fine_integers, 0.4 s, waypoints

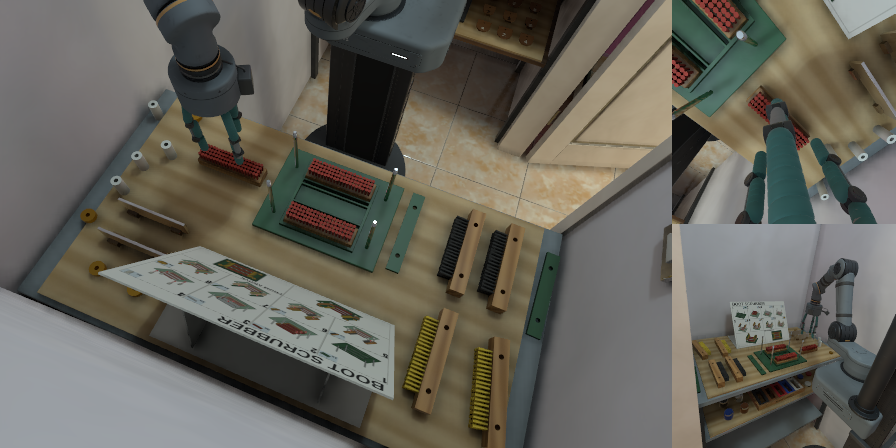R 506 -132 146, -1 0 -100, 100 -1 -1, 70. Base. Camera 887 205 838, -40 -11 -91, -37 93 5
50648,-13173,14613,-22259,-22045,42,7015,0,0,0

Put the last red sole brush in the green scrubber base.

50009,-15483,7716,-22304,-22060,124,7018,-3,-7,-2
